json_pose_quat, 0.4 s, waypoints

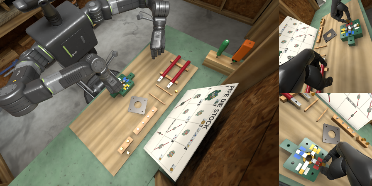R 446 -34 77, -33 1 -94, 94 -2 -33, 2, tips 15 33 124, 16 55 126, 6 45 63, -10 42 56, -22 42 51. L 505 249 129, 0 0 -100, -50 86 0, 21, tips 15 -22 124, 15 -73 126, 6 -43 74, -10 -40 66, -22 -39 59. Base. Camera 819 -164 742, -33 25 -91, 76 64 -10
{"right": {"position": [0.446, -0.034, 0.077], "rotation": [0.119, -0.704, -0.690, 0.116], "gripper": 0.002, "thumb": [0.015, 0.033, 0.124], "index": [0.016, 0.055, 0.126], "middle": [0.006, 0.045, 0.063], "ring": [-0.010, 0.042, 0.056], "little": [-0.022, 0.042, 0.051]}, "left": {"position": [0.505, 0.249, 0.129], "rotation": [0.001, 0.260, -0.966, -0.002], "gripper": 0.021, "thumb": [0.015, -0.022, 0.124], "index": [0.015, -0.073, 0.126], "middle": [0.006, -0.043, 0.074], "ring": [-0.010, -0.040, 0.066], "little": [-0.022, -0.039, 0.059]}, "base": [0.000, 0.000, 0.000]}

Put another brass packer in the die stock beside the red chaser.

{"right": {"position": [0.446, -0.036, 0.077], "rotation": [0.120, -0.705, -0.690, 0.115], "gripper": 0.001, "thumb": [0.016, 0.045, 0.121], "index": [0.018, 0.043, 0.122], "ring": [-0.010, 0.042, 0.057]}, "left": {"position": [0.505, 0.250, 0.129], "index": [0.014, -0.073, 0.126], "middle": [0.006, -0.044, 0.074]}}
